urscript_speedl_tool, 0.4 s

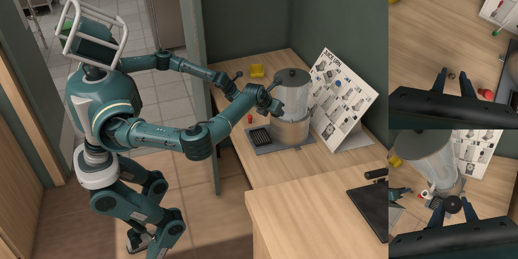R 216 827 1091, 45 76 47, 72 1 -69, 39. L 129 1025 1447, 51 83 25, 43 1 -90, 30. Base. Camera 1080, -7 63 78, 99 12 0

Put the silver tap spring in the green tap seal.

speedl(in_tool([0.000, 0.000, 0.000, 0.00, 0.00, 0.00]), a=5) # right
rq_move(255) # right
speedl(in_tool([-0.020, 0.000, 0.029, 0.00, 0.00, 0.00]), a=5) # left
rq_move(184) # left
set_base([0.000, 0.000, 0.000])
